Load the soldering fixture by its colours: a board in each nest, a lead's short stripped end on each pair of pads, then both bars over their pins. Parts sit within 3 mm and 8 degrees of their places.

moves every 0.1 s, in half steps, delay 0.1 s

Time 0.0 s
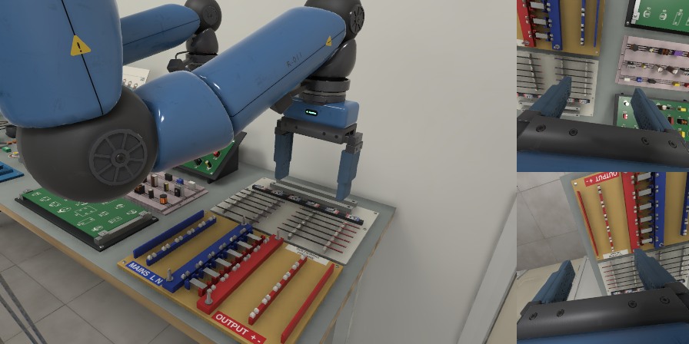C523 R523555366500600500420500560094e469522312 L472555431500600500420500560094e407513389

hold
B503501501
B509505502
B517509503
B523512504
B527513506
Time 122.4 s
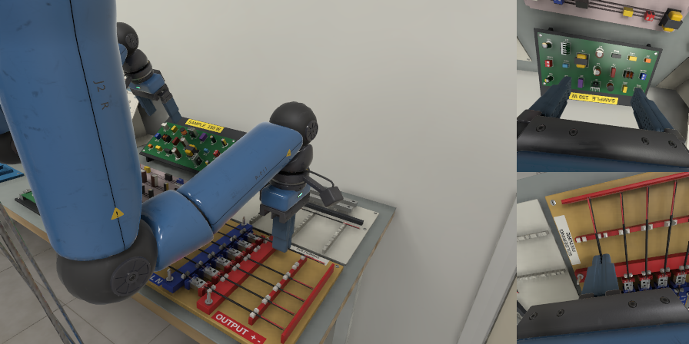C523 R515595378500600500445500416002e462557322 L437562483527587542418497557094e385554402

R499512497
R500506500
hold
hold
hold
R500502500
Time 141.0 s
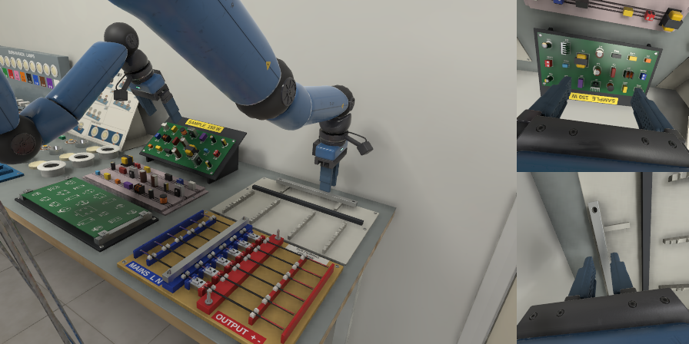C523 R551595451507599510445512417026e503521380 L437562483527587542418497557094e385554402

hold
R498510499
R498518499
R500520500
R500518500
R500514500
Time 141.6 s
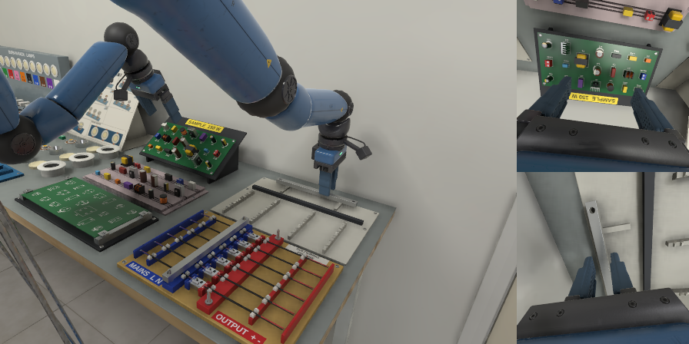C523 R551599451507599510445512417026e503520381 L437562483527587542418497557094e385554402

R500510500500500500474
hold
hold
hold
hold
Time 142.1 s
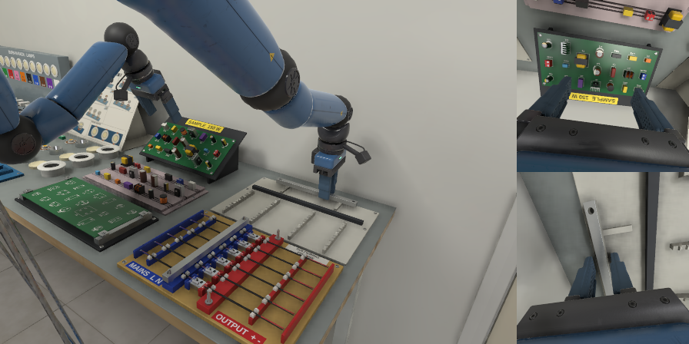C523 R551601451507599510445512417015e504518382 L437562483527587542418497557094e385554402

hold
R500498500
R498486499
R497470498
R489456483
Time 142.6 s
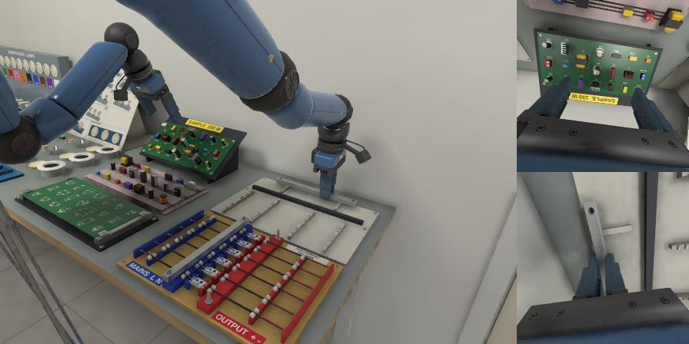C523 R551599451507599510445512417013e503521380 L437562484526587542418497557094e385554402

R480448468500502500500
R467460448499514502500
R451478425498532503500
R439494410495548504500
R438500405493556507500
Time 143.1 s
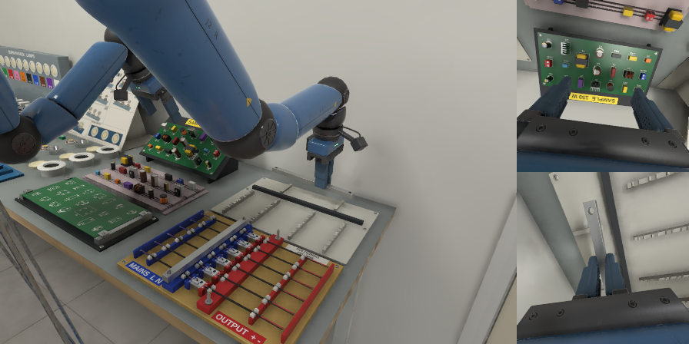C523 R542589437507599508432511427013e491540364 L437562483527587542418497557094e385554402

R438500405495558508500
R440500406495558508500
R440502406496558507500
R440502406497560505500
R438502405501560503500
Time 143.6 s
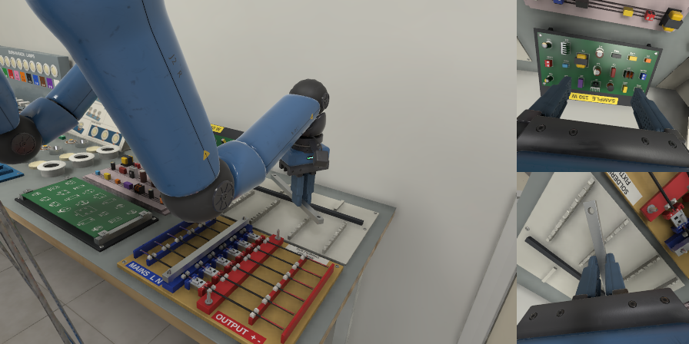C523 R525589411504600502404504473013e478553344 L437562483527587542418497557094e385554402

R438500405502558501500
R438500405504558501500
R440500406503558502500
R440502406502558504500
R442502410502556504500
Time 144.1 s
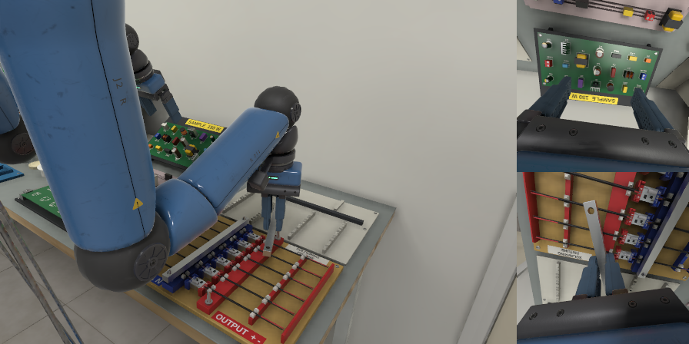C523 R509589385504600503404503528013e461557320 L437562483527587542418497557094e385554402

R448500418501544503500
R455500430499528504500
R466504449498514503500
R479506470495504504500
R490504486495500504500
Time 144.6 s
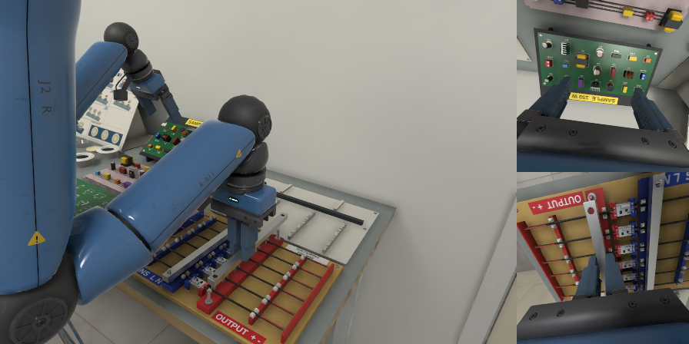C523 R497590366502600502416500555013e449555305 L437562483527587542418497557094e385554402

R496506495
hold
hold
hold
R500502500
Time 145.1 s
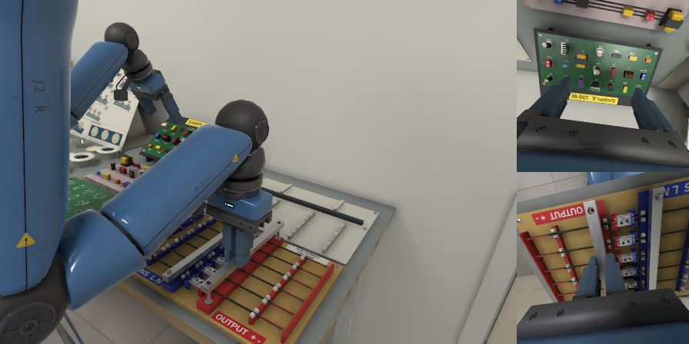C523 R496591365500600500416500555013e449555305 L437562483527587542418497557094e385554402

R500506500
R500510500
R500512500
R500514500
R500514500
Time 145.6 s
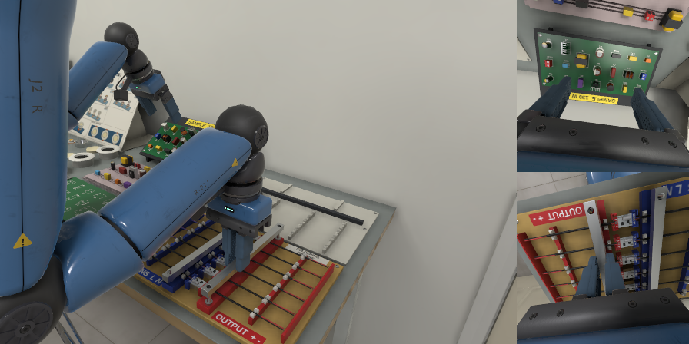C523 R496594365500600500416500555013e448555304 L437562483527587542418497557094e385554402

R500514500
R500512500
R500508500
R500504500500500500510
R500502500500500500509
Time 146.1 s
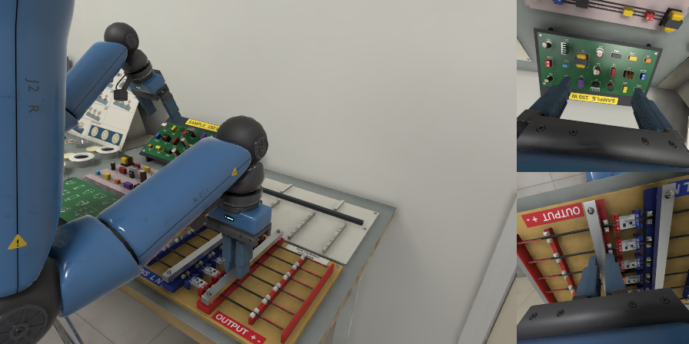C523 R496597365500600500416500555013e448555303 L437562483527587542418497557094e385554402

hold
hold
hold
hold
R500496500
